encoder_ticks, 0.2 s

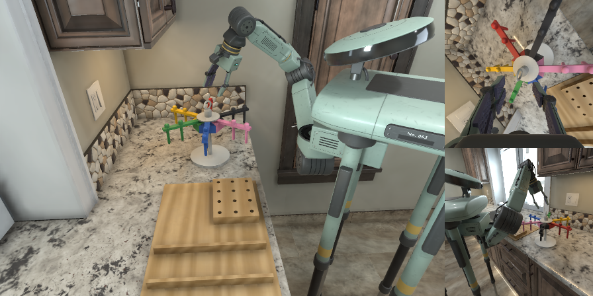R joints 59 124 -41 100 116 -109 157, 608 55 319, 42 6 -91, -91 10 -41, 53. Torso joints 603. Base. Camera 27 841 654, 49 -70 -52, -83 -56 -2
2714,3456,1583,3183,3373,812,3830,53,603,0,0,2048

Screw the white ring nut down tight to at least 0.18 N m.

2700,3457,1595,3166,3371,787,3833,53,602,0,0,2048
